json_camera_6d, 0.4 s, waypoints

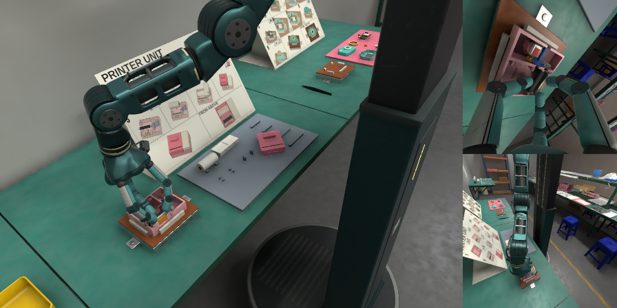R -160 120 722, 47 84 26, 63 -11 -77, 26, tips 0 -23 153, 18 11 152, -18 10 152. Base. Camera 590, -7 -78 -62
{"arm": {"position": [-0.160, 0.120, 0.722], "rotation": [0.621, -0.525, 0.582, 0.630, -0.107, -0.769], "gripper": 0.026, "thumb": [0.000, -0.023, 0.153], "index": [0.018, 0.011, 0.152], "middle": [-0.018, 0.010, 0.152]}, "base": [0.000, 0.000, 0.000]}

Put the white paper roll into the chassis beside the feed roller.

{"arm": {"position": [-0.162, 0.106, 0.711], "rotation": [0.621, -0.523, 0.584, 0.633, -0.105, -0.767], "gripper": 0.037, "thumb": [0.000, -0.029, 0.153], "index": [0.026, 0.015, 0.152], "middle": [-0.025, 0.015, 0.153]}, "base": [0.000, 0.000, 0.000]}
